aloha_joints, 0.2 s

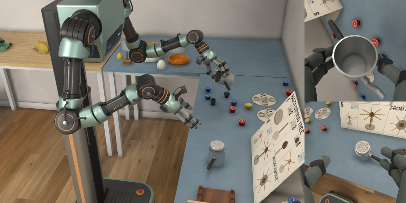R joints -11 23 131 33 -70 89, 486 -214 246, 67 32 -67, 35 -93 -10, 86, tips 0 -52 145, 12 51 147, -12 51 147. L joints 7 16 107 35 -74 -32, 578 228 201, 58 -34 -74, -56 49 -67, 60, tips 0 38 145, 12 -38 147, -12 -39 147. Torso joints 829. Base. Camera 603 -1368 999, -20 84 -51, 98 21 -4
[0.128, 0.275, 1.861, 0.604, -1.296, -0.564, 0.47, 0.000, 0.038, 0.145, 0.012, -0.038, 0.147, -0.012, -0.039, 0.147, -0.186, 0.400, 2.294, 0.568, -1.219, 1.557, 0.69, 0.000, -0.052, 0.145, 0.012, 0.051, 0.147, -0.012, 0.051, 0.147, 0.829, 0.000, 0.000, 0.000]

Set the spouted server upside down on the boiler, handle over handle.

[0.167, 0.227, 1.847, 0.726, -1.375, -1.068, 0.35, 0.000, 0.019, 0.141, 0.012, -0.023, 0.144, -0.012, -0.024, 0.145, 0.044, 0.285, 2.119, 0.795, -1.427, 1.315, 0.69, 0.000, -0.053, 0.145, 0.012, 0.052, 0.147, -0.012, 0.052, 0.147, 0.829, 0.000, 0.000, 0.000]
